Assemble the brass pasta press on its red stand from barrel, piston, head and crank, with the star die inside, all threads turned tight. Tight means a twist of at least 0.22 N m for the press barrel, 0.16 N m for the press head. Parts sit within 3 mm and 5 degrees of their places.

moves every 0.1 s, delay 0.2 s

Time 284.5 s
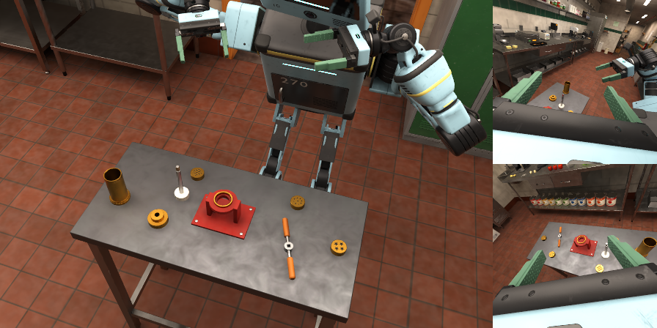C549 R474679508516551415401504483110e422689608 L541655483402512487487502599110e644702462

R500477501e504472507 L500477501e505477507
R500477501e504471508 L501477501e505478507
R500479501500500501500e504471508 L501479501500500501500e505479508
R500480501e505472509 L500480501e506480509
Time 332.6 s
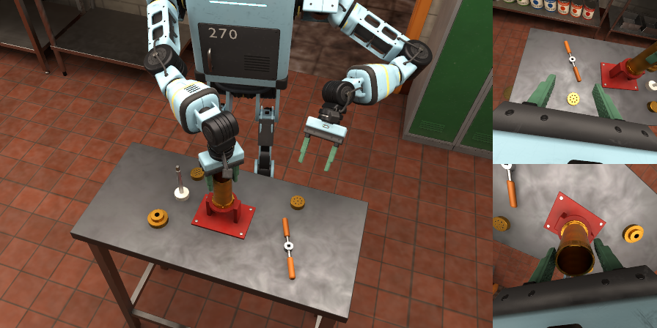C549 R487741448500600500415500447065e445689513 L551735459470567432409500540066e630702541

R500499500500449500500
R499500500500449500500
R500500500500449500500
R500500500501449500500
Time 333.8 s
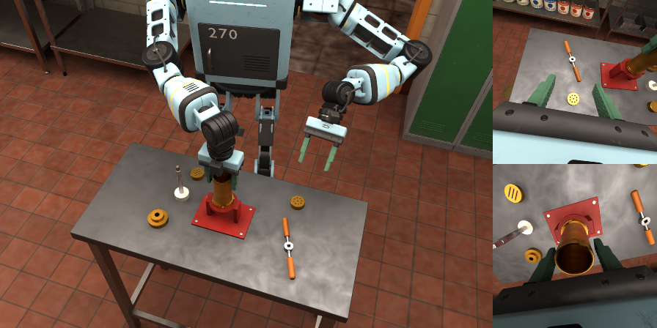C549 R487741448500600500597500476065e444686512 L551735459470567432409500540066e630702541

R500500500500482500460
R500500500500494500460
R499500500500499501490
R499500500500503501490
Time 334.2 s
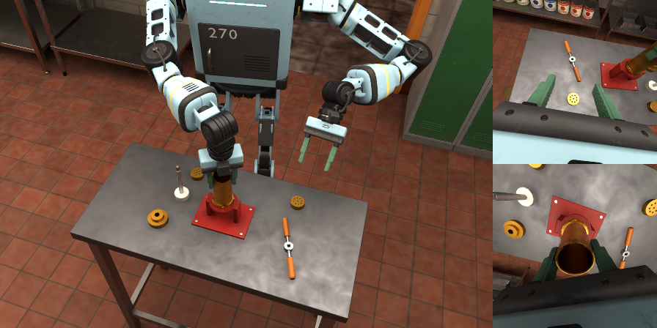C549 R487741448501600500597499524054e443686512 L551735459470567432409500540066e630702541

R499500500500512500490
R499500500500523500500
R499500500500537500500
R499500500500548500500
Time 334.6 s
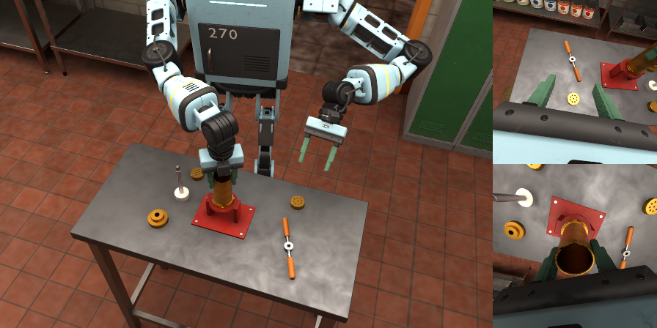C549 R487741448500600500598500518054e443686512 L551735459470567432409500540066e630702541

R500500500500552500500
R500500500500553500500
R500500500500553500500e503505501
R500500500500552500500
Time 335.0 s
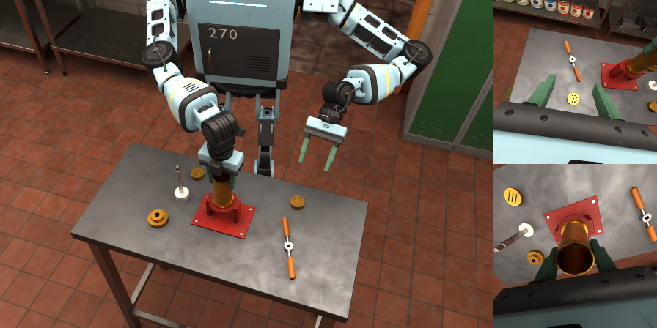C549 R487741448500600500588500453053e444686512 L551735459470567432409500540066e630702541

R501500500500552500500
R501500500500553500500
R501500499500553500500
R501500499500553500500
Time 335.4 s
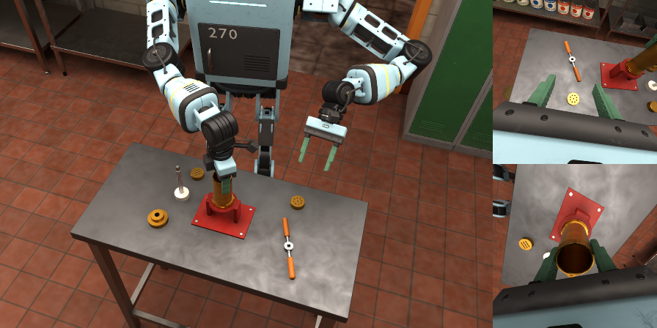C549 R487741448500600500527500404053e444688512 L551735459470567432409500540066e630702541

R501500499500553500500
R501500499500552500500
R501500499500552500500
R501500498499552500500
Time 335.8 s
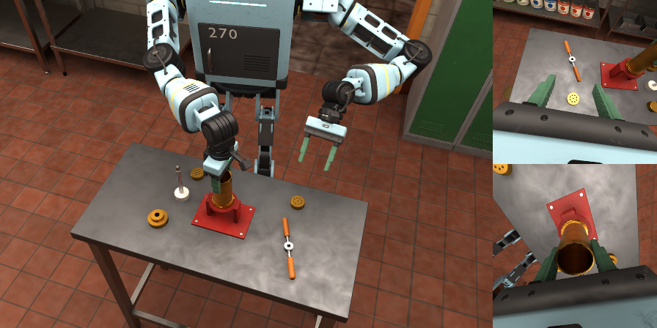C549 R487741448500600500449500414053e445689512 L551735459470567432409500540066e630702541

R501501498499547500500e503505501
R500501498499540500500
R500501498499532500500
R500501498499526500500
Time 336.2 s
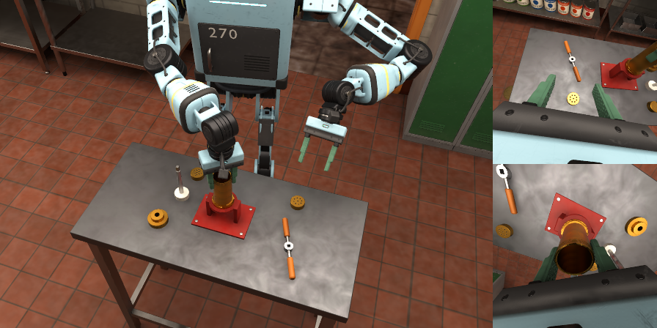C549 R487741448500600500404500474053e445690513 L551735459470567432409500540066e630702541

R500501498499521500500
R500501498499517500500
R500501498499513500500
R500500498499510500500
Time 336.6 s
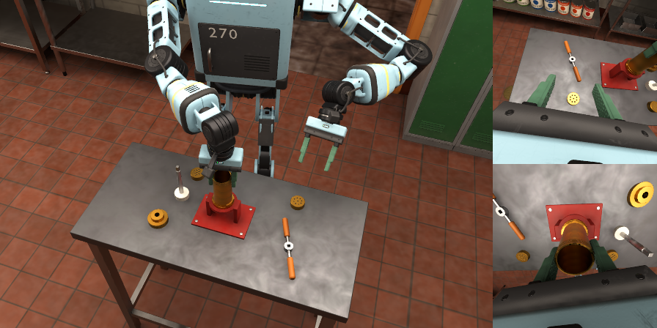C549 R487741448500600500401500514053e445691513 L551735459470567432409500540066e630702541

hold
hold
R500500498500501500526
hold
